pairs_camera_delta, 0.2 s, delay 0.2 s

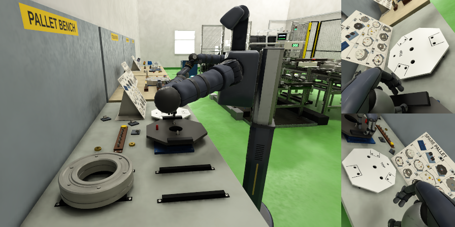R 95 -215 1530, 0 95 32, -83 18 -53, 33, tips 15 23 124, 23 71 126, 6 71 125, -10 40 66, -22 40 60. L 8 -1 1157, 0 95 32, 51 28 -82, 26, tips 15 -26 124, 24 -66 125, 6 -67 125, -10 -40 66, -21 -39 60. Base. Camera 463, 0 -95 -32

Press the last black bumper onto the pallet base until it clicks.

R: position x=+0 y=+0 z=+0 grip=+1 thumb thumb_x=+0 thumb_y=+0 thumb_z=+0 middle middle_x=+0 middle_y=-1 middle_z=+0 ring ring_x=+0 ring_y=+0 ring_z=+0 little little_x=+0 little_y=+0 little_z=-1 | L: position x=+0 y=+0 z=+0 rotation rx=-0.1 ry=+0.2 rz=+0.0 grip=-11 thumb thumb_x=+0 thumb_y=-4 thumb_z=+0 index index_x=+0 index_y=+7 index_z=+0 middle middle_x=+0 middle_y=+7 middle_z=+0 little little_x=+0 little_y=+0 little_z=+0 | base forward=+0 left=+0 turn_left=+0.0
